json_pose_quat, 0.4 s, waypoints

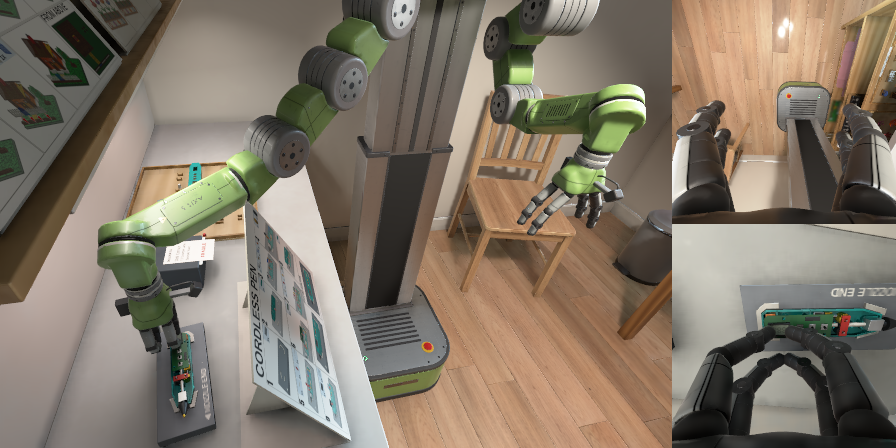R 372 -672 63, 1 1 -100, 99 14 1, 10, tips 19 -16 147, 18 9 147, -18 6 147, -18 -6 147. L 348 172 239, 0 0 -100, 0 -100 0, 126, tips 18 74 147, 18 -74 147, -18 -74 147, -18 74 147. Base. Camera 867 -472 734, -75 20 -63, 22 97 5
{"right": {"position": [0.372, -0.672, 0.063], "rotation": [0.002, -0.654, -0.756, -0.007], "gripper": 0.010, "thumb": [0.019, -0.016, 0.147], "index": [0.018, 0.009, 0.147], "middle": [-0.018, 0.006, 0.147], "ring": [-0.018, -0.006, 0.147]}, "left": {"position": [0.348, 0.172, 0.239], "rotation": [0.000, -1.000, 0.000, 0.001], "gripper": 0.126, "thumb": [0.018, 0.074, 0.147], "index": [0.018, -0.074, 0.147], "middle": [-0.018, -0.074, 0.147], "ring": [-0.018, 0.074, 0.147]}, "base": [0.000, 0.000, 0.000]}

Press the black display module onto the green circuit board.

{"right": {"position": [0.372, -0.671, 0.057], "gripper": 0.000, "thumb": [0.019, -0.010, 0.144], "index": [0.018, 0.000, 0.143], "middle": [-0.018, -0.004, 0.142], "ring": [-0.018, 0.004, 0.142]}}
